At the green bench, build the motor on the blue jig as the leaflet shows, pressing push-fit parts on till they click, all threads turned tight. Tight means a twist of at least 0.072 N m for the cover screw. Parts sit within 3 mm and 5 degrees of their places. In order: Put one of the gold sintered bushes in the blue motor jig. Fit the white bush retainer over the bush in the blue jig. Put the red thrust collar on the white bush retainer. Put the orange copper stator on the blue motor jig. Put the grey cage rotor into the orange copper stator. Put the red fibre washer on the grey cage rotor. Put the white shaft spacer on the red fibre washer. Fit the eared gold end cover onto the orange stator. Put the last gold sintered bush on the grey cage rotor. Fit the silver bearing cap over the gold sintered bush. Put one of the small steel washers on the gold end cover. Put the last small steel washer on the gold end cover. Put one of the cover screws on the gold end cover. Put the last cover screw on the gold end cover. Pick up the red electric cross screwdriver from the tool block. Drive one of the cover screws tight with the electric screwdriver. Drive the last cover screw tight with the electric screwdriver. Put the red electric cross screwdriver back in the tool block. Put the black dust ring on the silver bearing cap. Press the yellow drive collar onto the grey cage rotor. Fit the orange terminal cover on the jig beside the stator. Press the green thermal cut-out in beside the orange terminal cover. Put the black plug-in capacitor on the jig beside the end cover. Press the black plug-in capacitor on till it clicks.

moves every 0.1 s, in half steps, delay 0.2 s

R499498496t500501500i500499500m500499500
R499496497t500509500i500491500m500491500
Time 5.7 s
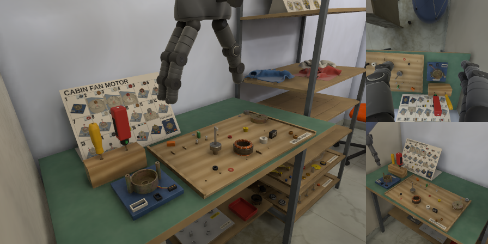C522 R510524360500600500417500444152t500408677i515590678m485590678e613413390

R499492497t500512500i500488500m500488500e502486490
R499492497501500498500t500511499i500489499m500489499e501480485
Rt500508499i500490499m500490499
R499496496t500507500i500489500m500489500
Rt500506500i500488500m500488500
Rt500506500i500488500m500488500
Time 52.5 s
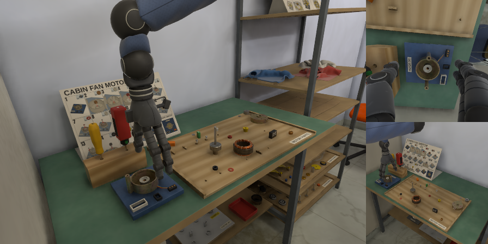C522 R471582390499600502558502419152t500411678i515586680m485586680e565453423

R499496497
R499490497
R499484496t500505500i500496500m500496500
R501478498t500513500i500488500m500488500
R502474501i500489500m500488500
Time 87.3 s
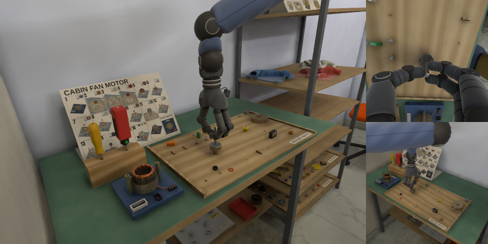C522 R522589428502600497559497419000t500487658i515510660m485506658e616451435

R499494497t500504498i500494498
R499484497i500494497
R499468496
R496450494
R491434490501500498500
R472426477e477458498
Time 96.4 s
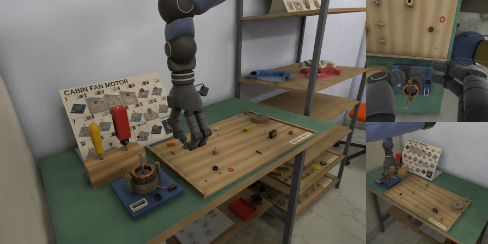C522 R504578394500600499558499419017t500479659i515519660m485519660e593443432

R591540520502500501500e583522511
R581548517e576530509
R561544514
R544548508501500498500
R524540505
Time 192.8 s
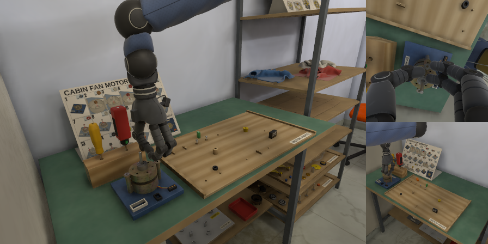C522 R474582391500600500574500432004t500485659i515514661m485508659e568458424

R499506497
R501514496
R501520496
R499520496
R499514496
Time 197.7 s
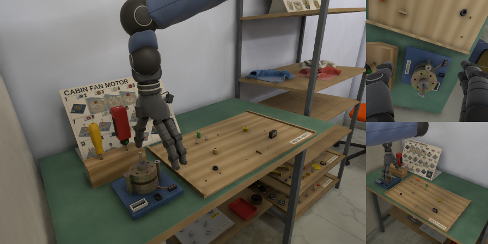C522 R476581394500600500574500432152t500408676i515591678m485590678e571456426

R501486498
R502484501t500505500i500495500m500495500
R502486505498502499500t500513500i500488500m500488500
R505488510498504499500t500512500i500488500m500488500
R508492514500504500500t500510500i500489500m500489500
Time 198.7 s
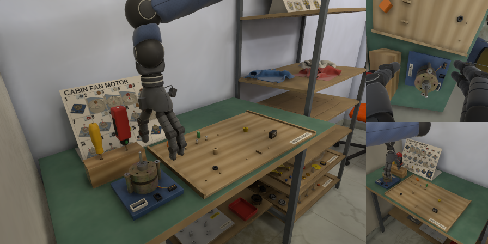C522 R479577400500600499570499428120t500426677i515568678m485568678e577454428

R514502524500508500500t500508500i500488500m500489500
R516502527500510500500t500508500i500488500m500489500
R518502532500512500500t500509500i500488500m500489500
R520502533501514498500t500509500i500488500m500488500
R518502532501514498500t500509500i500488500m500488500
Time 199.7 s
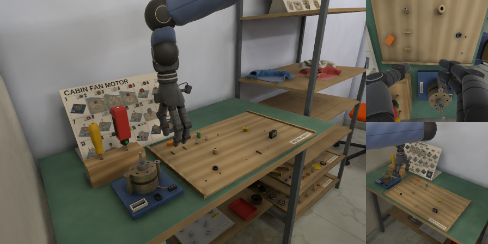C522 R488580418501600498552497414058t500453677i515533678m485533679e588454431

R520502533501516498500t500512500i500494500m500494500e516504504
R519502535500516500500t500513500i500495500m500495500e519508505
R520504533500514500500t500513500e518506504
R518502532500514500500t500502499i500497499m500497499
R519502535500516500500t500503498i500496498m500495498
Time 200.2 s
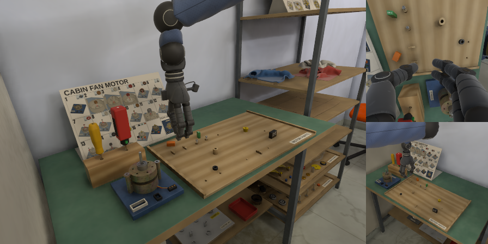C522 R494581428501600497539497408026t500472677i515520678m485520679e593453432

R520502533498516499500t500502500i500499500m500499500
R518502532498514499500t500506500i500498500m500498500
R516502531500512500500t500506499i500498499m500498499
R516502531500512500500i500498499
R517502530500512500500t500500501i500502501m500502501
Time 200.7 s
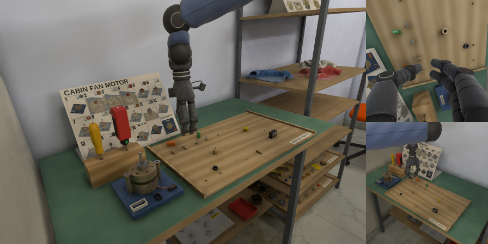C522 R498583436501600495527495404018t500478676i515518678m485517678e597454433

R516504525500510500500
R513506522500508500500i500503501m500503501
R512508519501508498500
R512508519501506498500
R509510516500506500500
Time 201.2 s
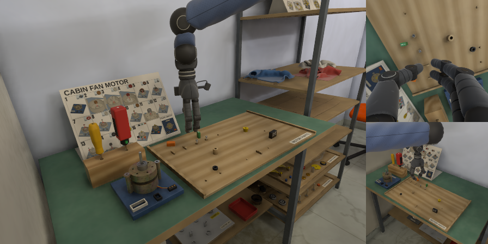C522 R503584445501600495517495402016t500480677i515519678m485518678e601456433

R510510514
R507510511502504501500
R505510508502504501500
R503510503
R500510500500502500500
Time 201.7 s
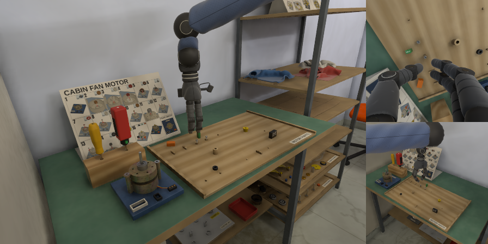C522 R505588450501600495512495401017t500480677i515519678m485519678e603459433

R499508497
R499506497
R501502498
hold
hold
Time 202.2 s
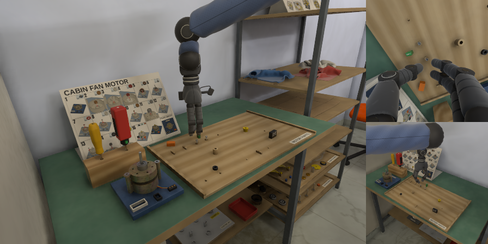C522 R506591450500600494511494401017t500480677i515519678m485519678e602460433

hold
R499506496
R500518494
R502526494
R501528496
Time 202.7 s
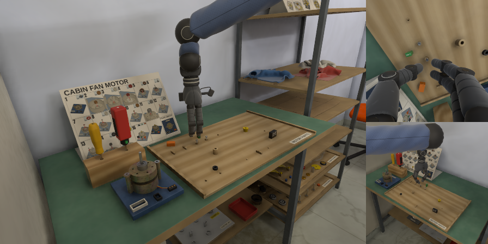C522 R506593450500600494511494401017t500480677i515519678m485519678e602462433

R499526497e486518497
R499522496e486510497
R499516496e488512498
R501510498
R501506498
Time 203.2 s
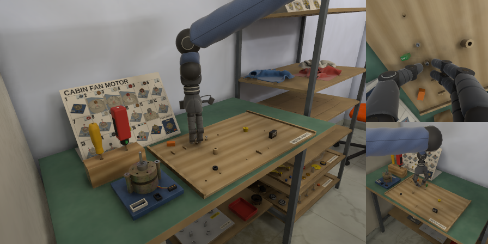C522 R506600450501600494511494401017t500480677i515519678m485519678e600465433

hold
hold
R499496496503500499500t500501500
R497496497t500504498i500498499m500498499
Rt500504499
R499498497i500498499
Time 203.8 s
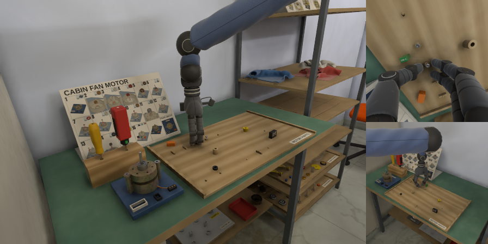C522 R506601450501600495511495401016t500480677i515519678m485519678e600465433

Rt500503501i500496501m500497501
Rt500503501i500497501m500497501
Rt500504501i500496501m500496501
Rt500505500i500495500m500495500
Rt500505500i500494500m500494500
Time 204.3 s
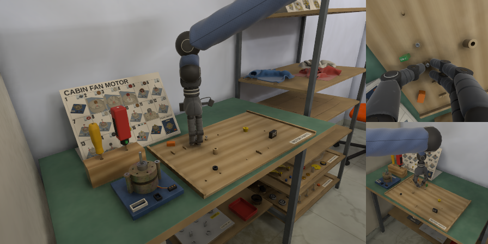C522 R506601450501600495511495401007t500486677i515515678m485515678e600465432

Rt500501500i500499500m500494500
Rt500502499i500497499m500499499
Rt500503498i500496498m500499499
hold
Rt500504499i500495498
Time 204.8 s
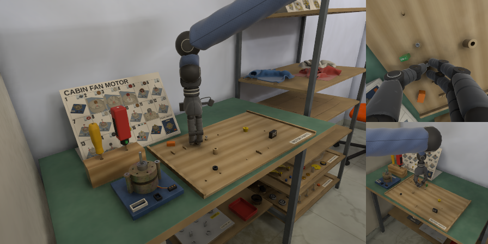C522 R506601450501600496511495401000t500489677i515513679m485509678e600465432

R501494498
R501482498
R498468495
R492452486
R484442473
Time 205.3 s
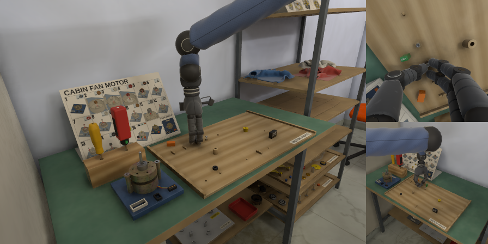C522 R506599450501600496511496401000t500490677i515513679m485509678e600464433

R468438454
R454440434
R443448422
R438452413e446484491
R434458408
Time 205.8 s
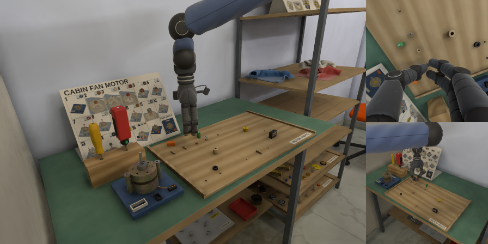C522 R498585439501600496511496401000t500490677i515513679m485509677e596457433

R434460406e425456483
R434462406
R434458406e430474481
R437464405e426464475
R436462408e418452468
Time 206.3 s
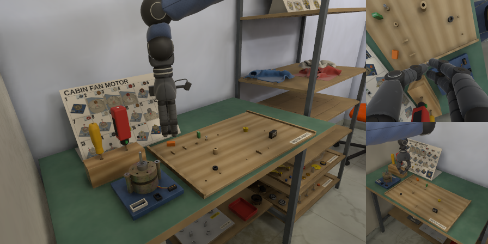C522 R480575415501600496511496401000t500490677i515513679m485509677e578449428

R432466407e421472467
R436478406e427500467
R436484408e426504464
R441498417
R453520432
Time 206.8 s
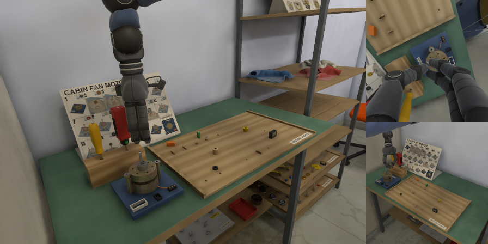C522 R463567391501600496511496401000t500490677i515513679m485509677e557442419

R467540450
R484542473
R495534490
R501518498
hold
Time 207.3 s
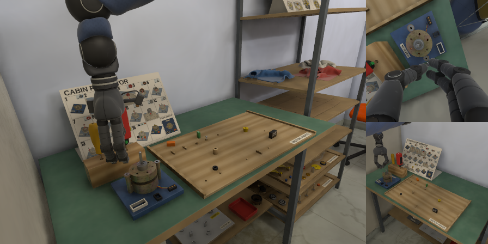C522 R453574378501600495511495401000t500490677i515513679m485509677e548449414

hold
hold
R498508499
R498518499
R500522500
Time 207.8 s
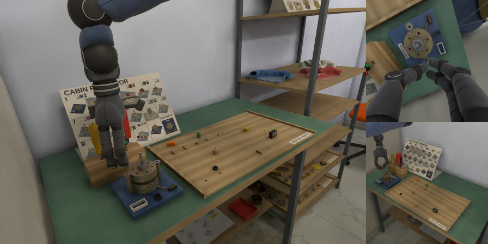C522 R453576378501600495511495401000t500490677i515513679m485509677e547450414

R501518498
R499516497
R499510496
R499504496
hold
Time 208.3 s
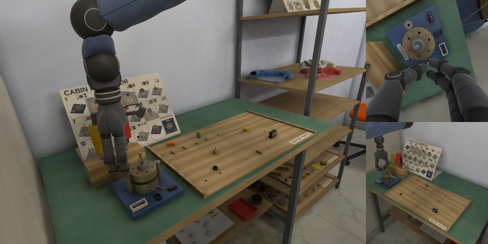C522 R453582378501600495511495401000t500490677i515513679m485509677e547453414

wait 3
R501500498
R501502498
hold
R499500497
R499500497
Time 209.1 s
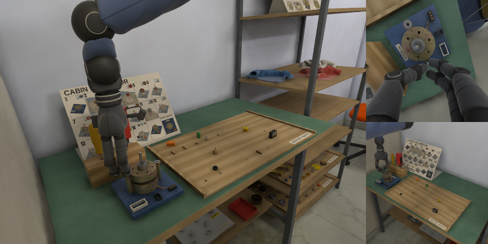C522 R453583378501600495511495401000t500490677i515513679m485509677e547454414

hold
hold
R499500496
R499502496
R499504497
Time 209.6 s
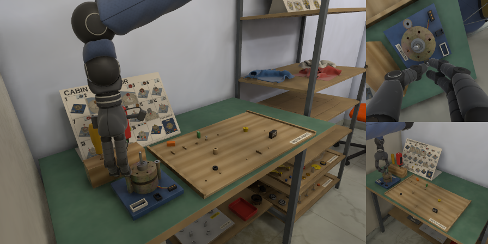C522 R453583378501600495511495401000t500490677i515513679m485509677e547454414

hold
Rm500499500
hold
hold
R501490498
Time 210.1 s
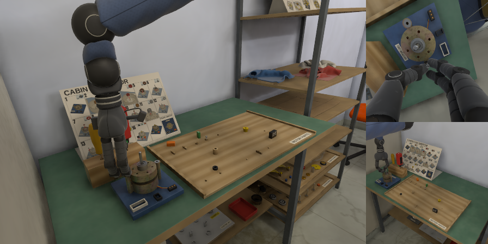C522 R453584378501600495511495401000t500492676i515510678m485508677e547455414

R501476498
R501456498499500502500t500502499i500498500e506470507
R504440501
R514428514
R523424530
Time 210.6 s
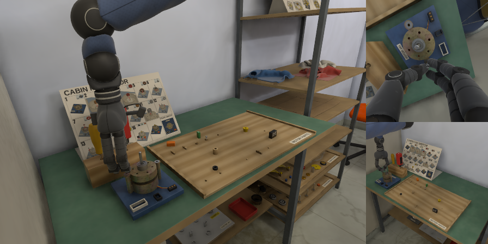C522 R453578379500600495511495401000t500492676i515510678m485508678e549449415

R540440553
R555460576
R563490585
R563512589e562498527
R561528584
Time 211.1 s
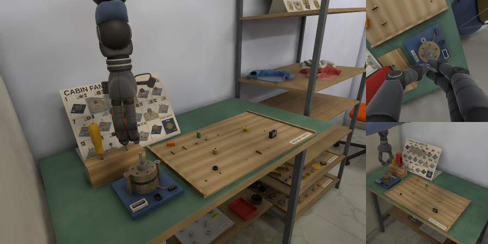C522 R464563392500600495511495401000t500492676i515510678m485508678e565440423

R561536582
R560540580
R561542582
R561542582e553518517
R562542580
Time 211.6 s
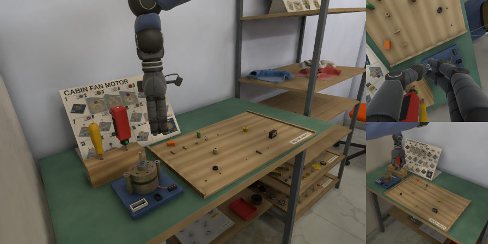C522 R480572416500600495511495401000t500492676i515510678m485508678e582444429

R562542582
R562542582
R555540576
R550542567
R542546554e515528506
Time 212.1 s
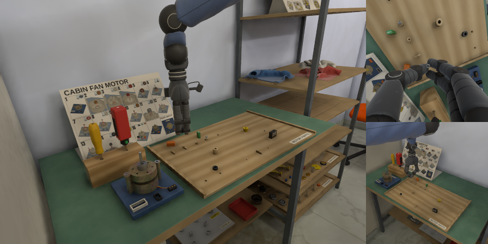C522 R497584438500600494511494401000t500492676i515510678m485508678e595449433

R529544536e504524501
R514536520
R506530507
R501518498
hold
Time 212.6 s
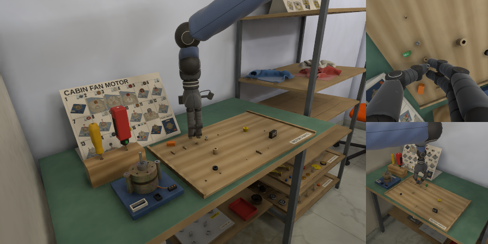C522 R506596450500600494511494401000t500492676i515510678m485508678e597455433

hold
hold
R499500496
R499504496t500501500i500497499
R499506496
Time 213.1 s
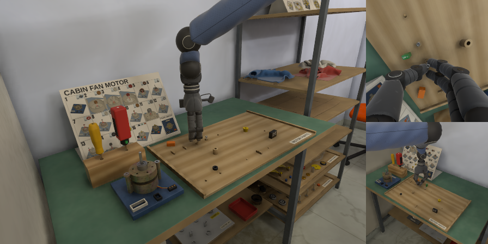C522 R506598450500600495511495401000t500492676i515510678m485508678e597456433

R499504496
hold
hold
hold
R501498498
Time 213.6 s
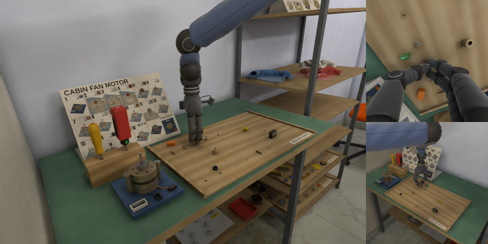C522 R506599450500600495511495401000t500492676i515509678m485508678e597457433

R501500498
hold
R499500496
hold
R499500497
R501500498
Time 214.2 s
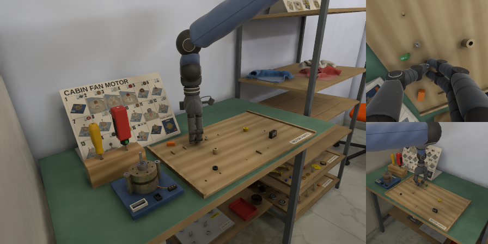C522 R506600450500600495511495401000t500492676i515509678m485508678e597457433

hold
R499500496
R499500497
R499500497
R499496496
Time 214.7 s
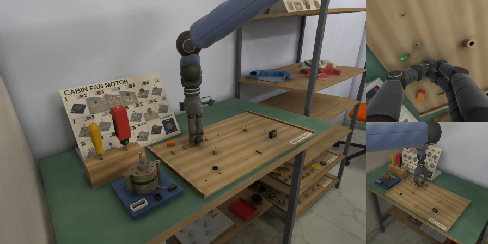C522 R506601450500600495511495401000t500492676i515509678m485508678e597458433

hold
hold
R501498498
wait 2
R499498497501498498500
R499500497
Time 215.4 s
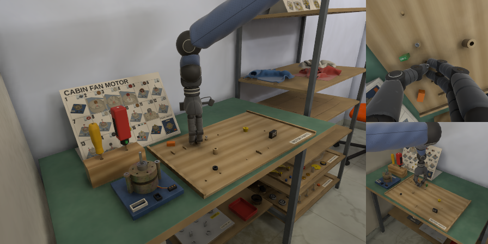C522 R506601450500600495511495401000t500492676i515509678m485508678e597458433

R499500497
R501500498
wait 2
Ri500499500
Rt500499500i500499500
Rt500498500i500502500m500502500
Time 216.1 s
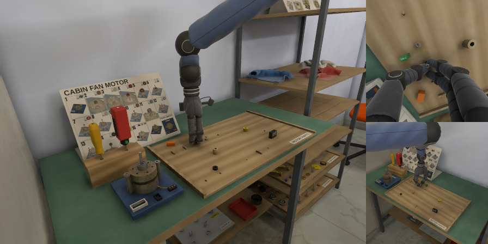C522 R506601450501600495512495401000t500492676i515509678m485508678e596458432

Rt500497500i500503500m500503500
Rt500496500i500505500m500505500
Rt500493500i500507500m500506500
Rt500492500i500506500
Rt500495500i500502500
